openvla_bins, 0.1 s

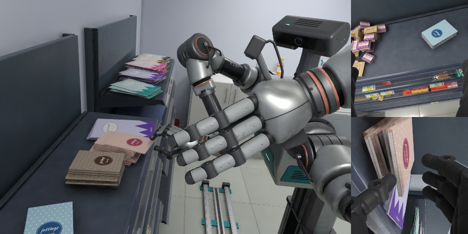R -61 85 956, -96 -3 28, -7 -93 -35, 31, tips 0 -25 145, 23 23 147, 0 24 147, -23 23 147. L 31 32 383, -89 38 24, 19 -16 97, 126, tips 0 76 145, 23 -74 147, 0 -74 147, -23 -74 147. Base. Camera 1655, 9 -91 -40

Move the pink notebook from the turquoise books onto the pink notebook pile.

123 127 129 130 128 127 63 128 128 128 128 128 128 128 128 128 128 128 128 128 128 128 128 128 128 255 128 128 128 128 128 128 128 128 128 128 128 128 128 128 128
